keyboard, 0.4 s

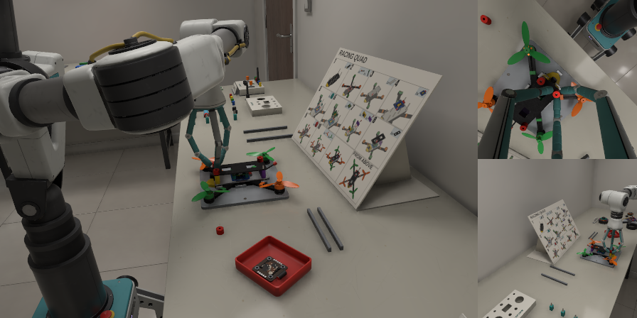R -88 372 786, 0 100 0, -33 0 94, 16, tips 0 -16 199, 12 7 199, -12 6 199. Base. Camera 428, -3 42 91, 100 8 0

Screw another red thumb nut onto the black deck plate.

> s1 q31 z3 index 2 1 0 middle -3 2 0
